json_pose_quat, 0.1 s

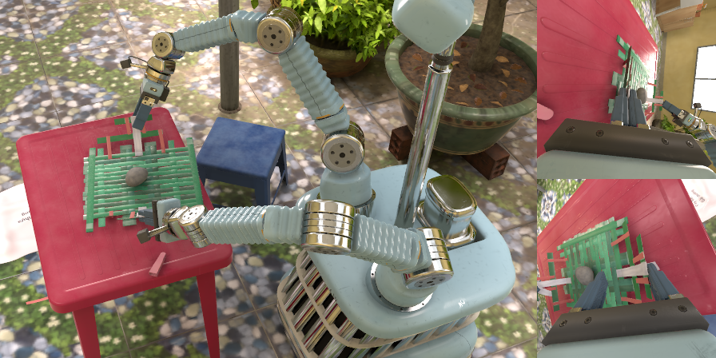R 530 -516 585, 52 22 -83, -19 -91 -36, 71. L 603 -170 577, 37 -79 -50, -13 -57 81, 5. Camera 800 1007 1832, -29 -66 -69, -93 38 3
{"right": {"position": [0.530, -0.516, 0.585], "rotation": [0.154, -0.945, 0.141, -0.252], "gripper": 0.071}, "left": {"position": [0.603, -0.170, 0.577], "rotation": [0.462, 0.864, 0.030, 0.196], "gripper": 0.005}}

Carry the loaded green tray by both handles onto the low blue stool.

{"right": {"gripper": 0.031}, "left": {"position": [0.602, -0.171, 0.576], "rotation": [0.461, 0.866, 0.031, 0.195], "gripper": 0.000}}
